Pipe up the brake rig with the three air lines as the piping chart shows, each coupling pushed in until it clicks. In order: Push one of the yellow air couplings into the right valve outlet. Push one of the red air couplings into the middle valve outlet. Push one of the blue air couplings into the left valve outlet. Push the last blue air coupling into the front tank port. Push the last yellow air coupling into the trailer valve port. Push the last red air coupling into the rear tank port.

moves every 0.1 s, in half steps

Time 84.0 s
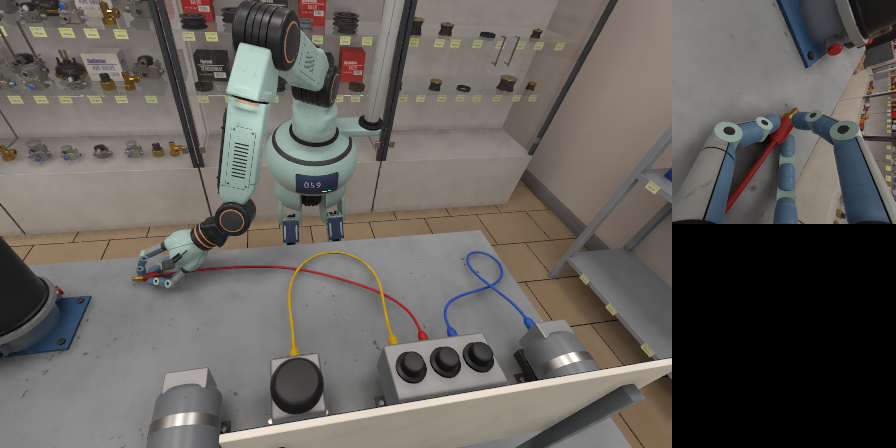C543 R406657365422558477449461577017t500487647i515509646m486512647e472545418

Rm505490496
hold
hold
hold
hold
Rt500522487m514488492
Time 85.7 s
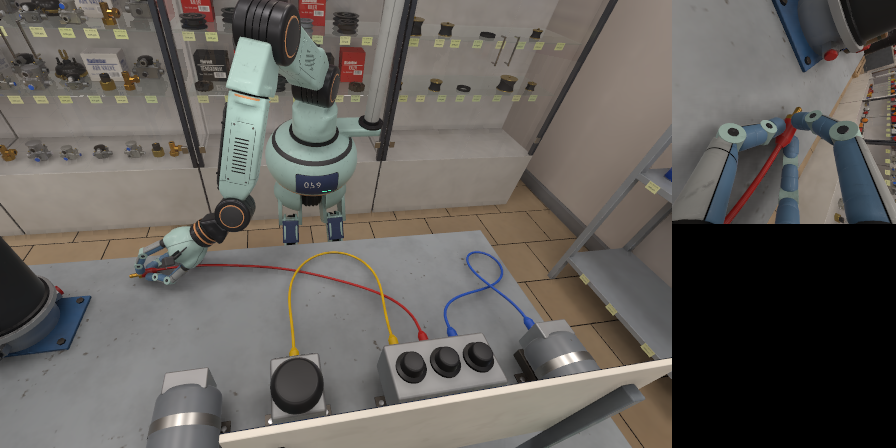C543 R406655364422558475447461575015t500493644i515509646m487517647e472542420

R516446488498472501500
R529454478499464503500
R538470470501462502500
R545482463500462500500
R548490459500462500500
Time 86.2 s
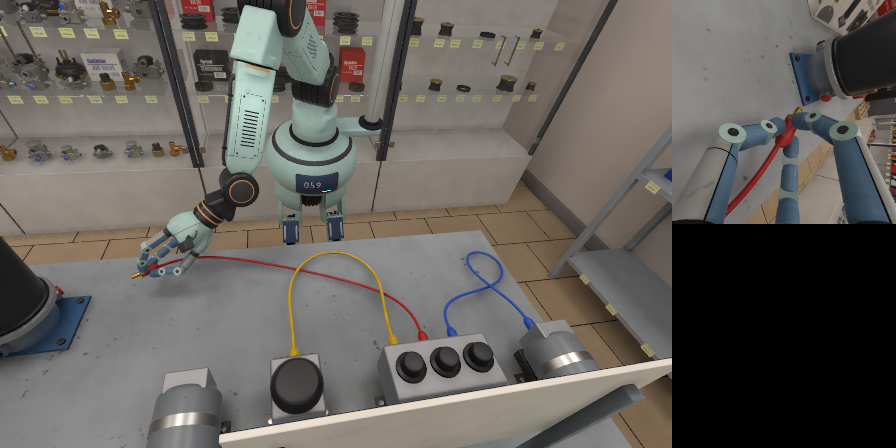C543 R415644357434557451426460554015t500493644i515509646m487517647e474533427

R551494457500460500500
R553496456500460500500
R553498453500462500500
R555500452502460499500
R555500452502460499500
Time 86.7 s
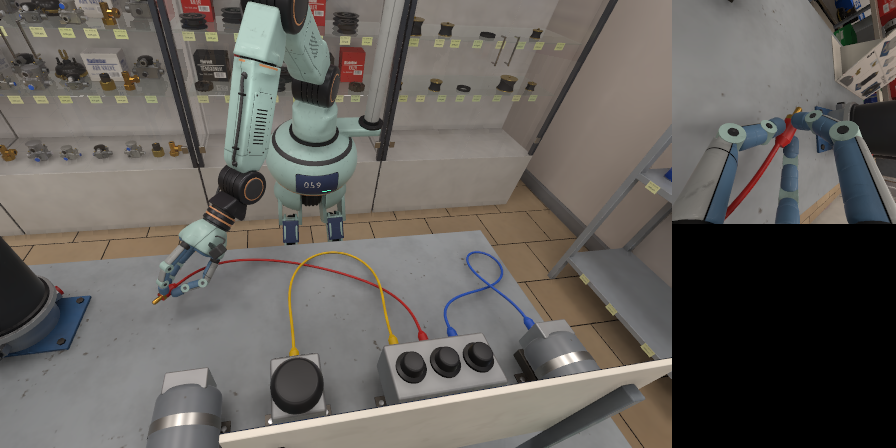C543 R430643345456557431412460523015t500493644i515509646m487517647e475532427

R553502456501462497500
R551502457501460497500
R548504456502460499500
R545506456502460499500
R542506453503460498500
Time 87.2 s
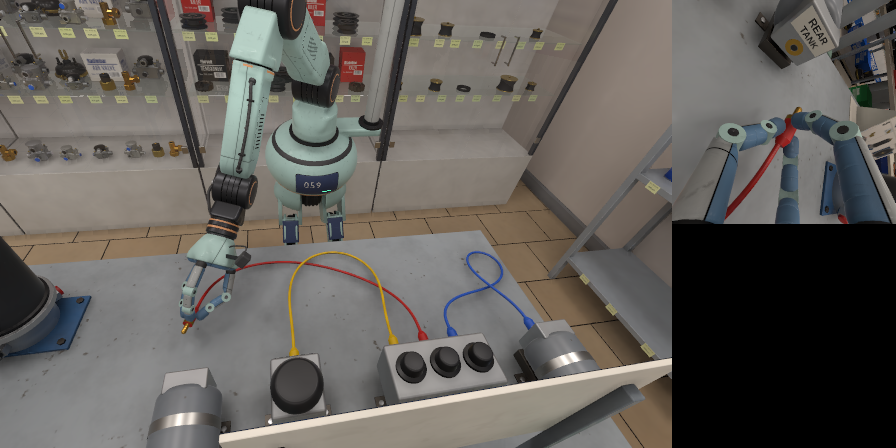C543 R445644332483559421409460490015t500493644i515509646m487517647e474534425

R531508451503464498500
R522510451503470498500
R513508459502480499500
R506506468501488497500
R504504483501494497500
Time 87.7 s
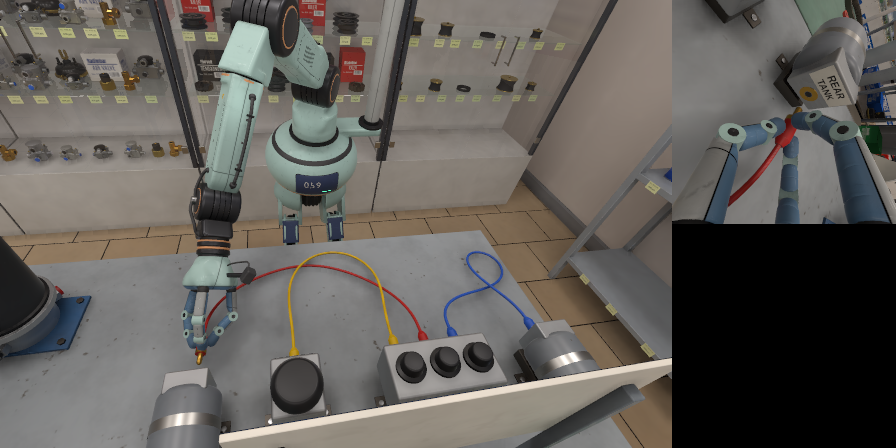C543 R451646321502561421413462468015t500493644i515509646m487517647e471541421

R500500496
hold
R500500500
R501500497500498500500
R499500491
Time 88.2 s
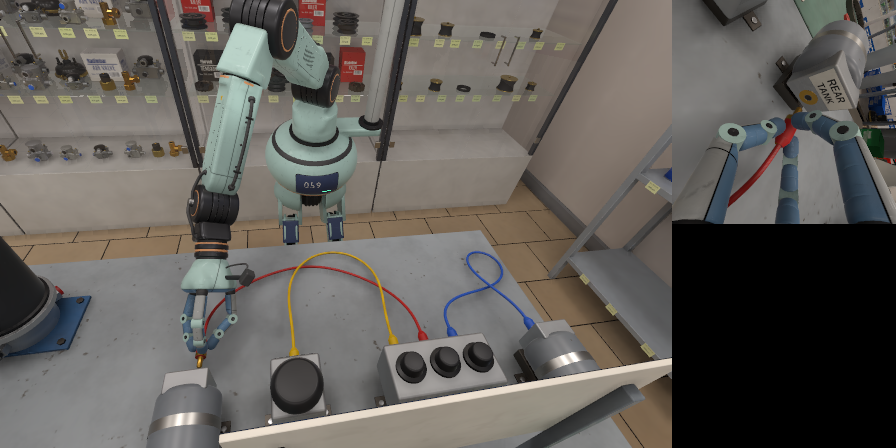C543 R451646320504561421414462467015t500493644i515509646m487517647e471541421

R497498483503498501500
R499498479
R501500478
R504498479
R503498482
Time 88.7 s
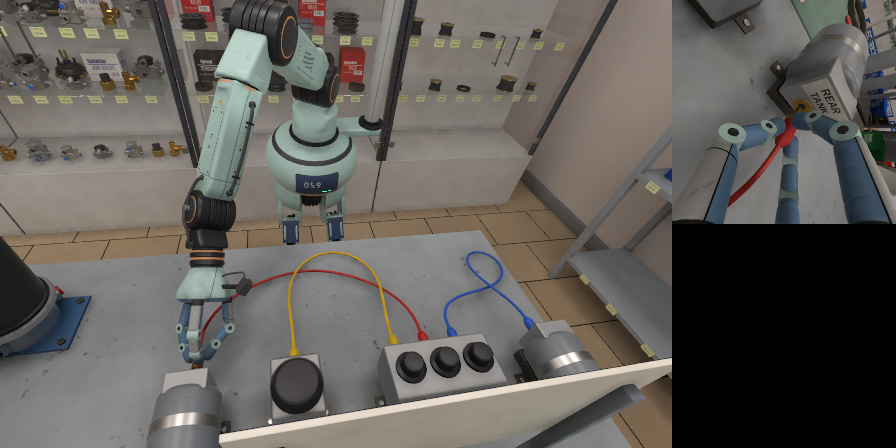C543 R451646314504562421414462465015t500493644i515509646m487517647e471544419

R504500483
R503500482
R506498482
R506498480
R504500483
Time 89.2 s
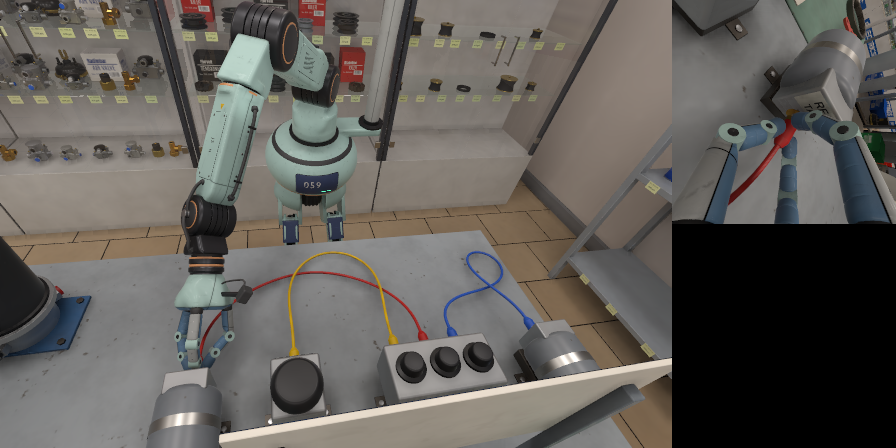C543 R452645311504562422414462466015t500493644i515509646m485516648e471546418

hold
hold
hold
R501500494500500500500t500507496m509491495
R500500500497498499500t500499500m501500500
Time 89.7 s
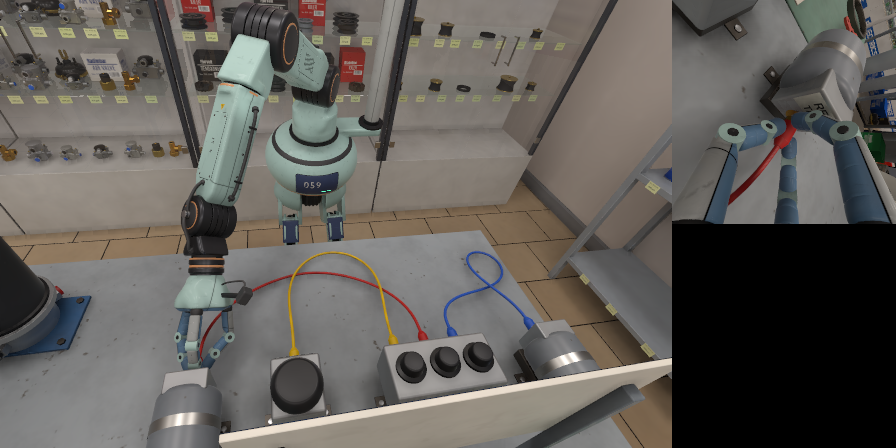C543 R452645311504562422414462466015t500493644i515509646m484517648e472546418

R495504508487492498500t500498500i502501500m498501500
R491508515475488497500t500496500i504502500m497501500
R483510522470486497500t500489501i505503500m494500499
R480510524470486497500t500486501i503501500m495497499
R489506516482490497500t500488502m499495499
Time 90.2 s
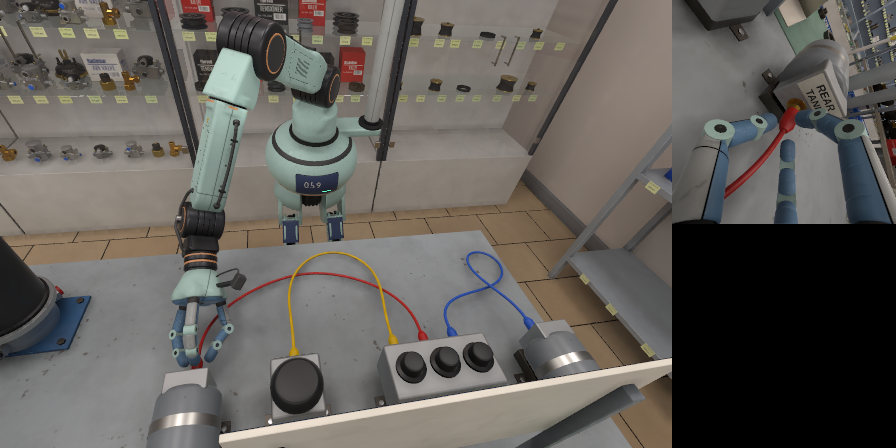C543 R449647315514544411417457465030t500480645i519511646m479516647e465550417

R497502507t500495501m502495499
Rm502496499
hold
Rt500504500i496498500m504496500
hold
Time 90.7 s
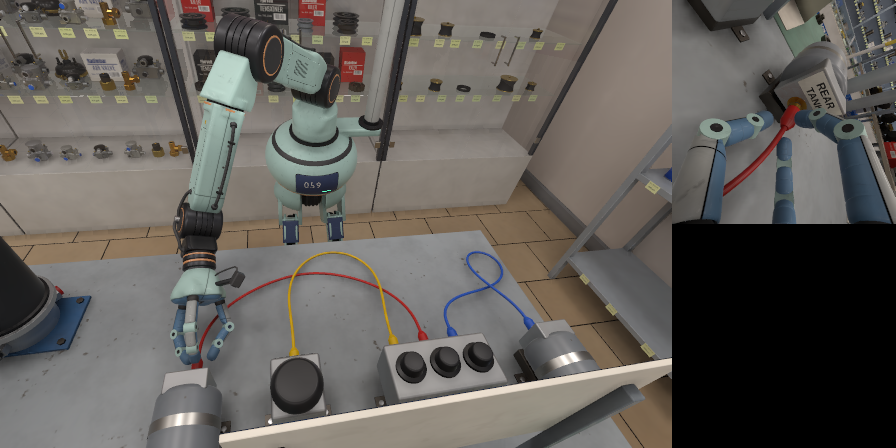C543 R449647315516543411417457465026t500479646i518510646m482511647e464551417

R499500498t500504500i496498500
Rt500504500i496498500m504497500
Rt500504500i496498500m505497500
Rt500504501i500501500
Rt500504501i501501500m505497500
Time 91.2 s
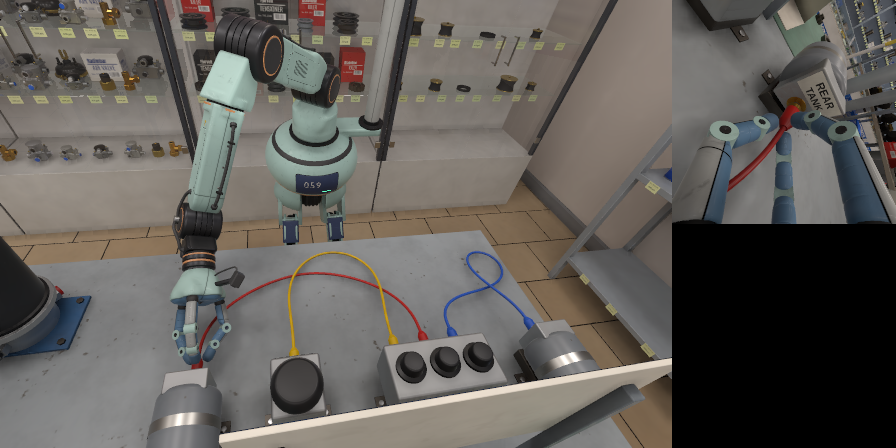C543 R449647315516542411417456465015t500485647i515508647m488507647e464551417

Rt500504501m505497500
Rt500506500m505497500
Rt500506500m505497500
Rt500507496i491495496m508495495
Rt500519489i476486486m523487483
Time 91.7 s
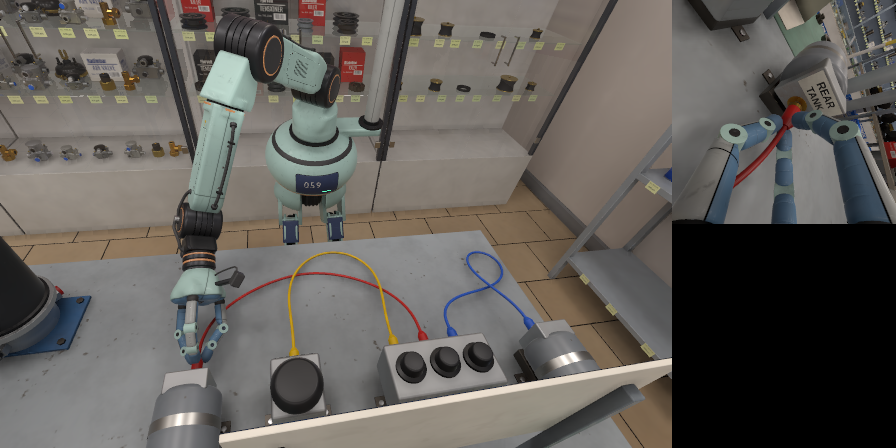C543 R449647315516543411417457465009t500490647i515508646m491505648e464551417

R501500497t500529479i465480472m534480468
Ri466481473m534480469
Rt500529480i465480472m534480468
R501502497500500500500t500530479i464479470m535479466
hold
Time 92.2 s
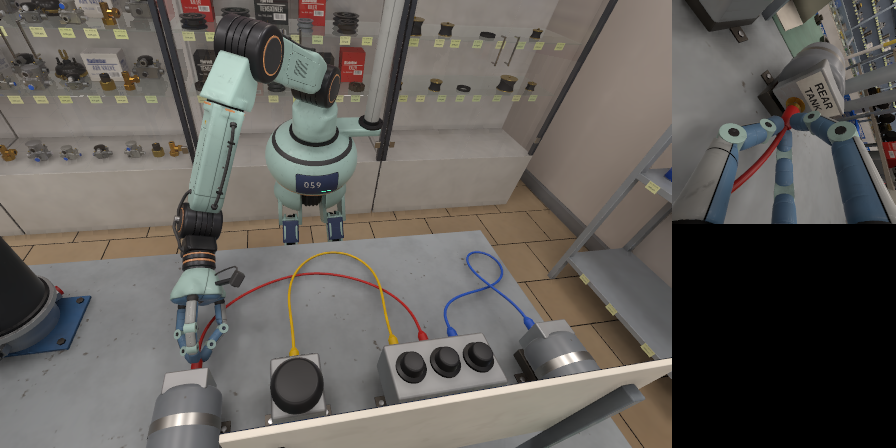C543 R449646315516542410417456465006t500491646i513508646m492505647e464551417

R502504492
R503504489
R505504481
R506504475
R505504471
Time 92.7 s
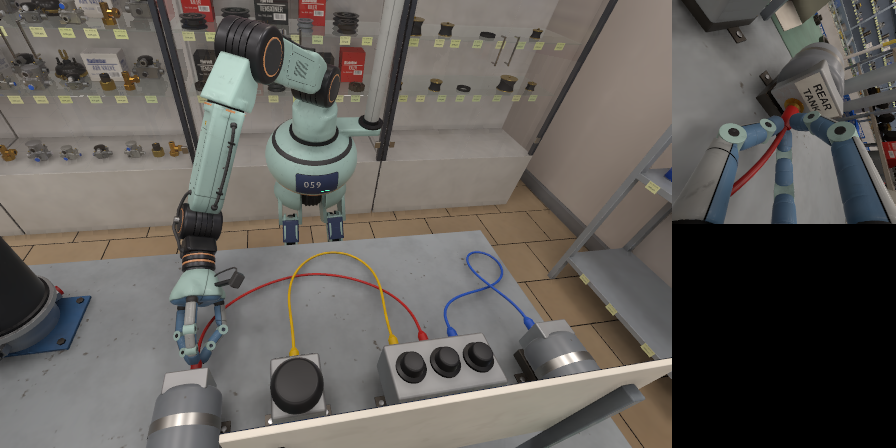C543 R449646314516542410417456465006t500491646i513508646m492505647e464552417

R506506468
R505504474
hold
hold
R503504489t500525483i469482475m531482472
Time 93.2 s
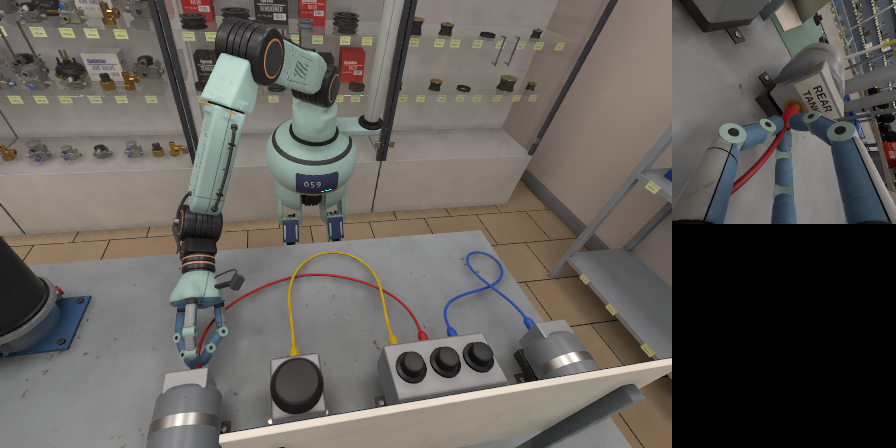C543 R449646313516541410417456465006t500491646i513508646m492505647e464553416

R500504504t500502495i489494492m509495491
R499504510t500480500i516509500m480511500
R498502513t500467500i526515500m471517500
R497488518503500501500t500465501i530517501m465521500
R497472518506500501500t500478500i519511500m479513500
